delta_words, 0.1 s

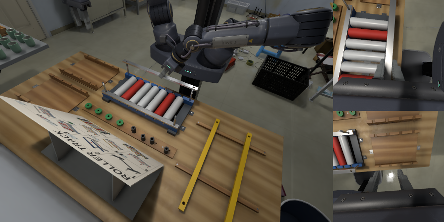R -346 309 725, 0 100 0, -88 0 48, 45. L 13 440 576, -44 87 23, 47 0 88, 17. Camera 1372, 5 77 63, 100 -7 0

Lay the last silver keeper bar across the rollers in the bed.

R right 0 L left 1 down 4 tipaway 0 close 17
